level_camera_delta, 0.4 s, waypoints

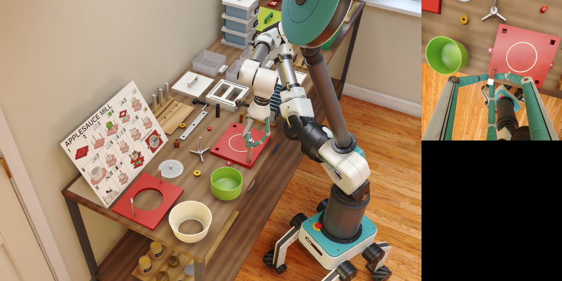R 160 1219 1270, -13 99 -5, 70 12 70, 12, tips 0 -13 199, 12 6 200, -9 5 199. Base. Camera 2119, 0 69 73, 100 0 0

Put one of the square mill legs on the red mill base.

R500509499500500500488t500505498i492495497m503499499 B500500500
